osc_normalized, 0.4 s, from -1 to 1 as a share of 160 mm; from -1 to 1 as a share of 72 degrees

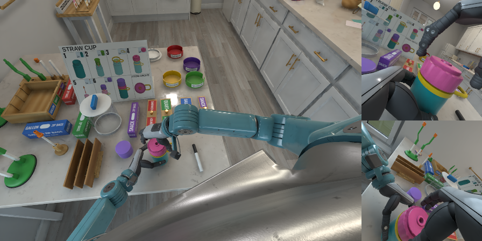R 362 -77 1024, 1 -1 -100, 73 68 0, 90, tips 15 -6 124, 21 99 125, 4 99 125. L 364 -79 932, -8 -93 -36, -100 8 0, 63, tips 15 -10 124, 21 -87 126, 4 -89 125. Base. Camera 82 -33 1569, 51 -26 -82, -46 -89 0

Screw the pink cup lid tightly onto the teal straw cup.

[-0.001, -0.006, -0.005, 0.001, 0.002, 0.588, -0.88, 0.000, 0.000, 0.000, 0.000, 0.000, 0.000, 0.000, 0.000, 0.000, 0.000, 0.000, 0.000, 0.000, 0.000, 0.000, 0.00, 0.000, 0.000, 0.000, 0.000, 0.000, 0.000, 0.000, 0.000, 0.000, 0.000, 0.000, 0.000]
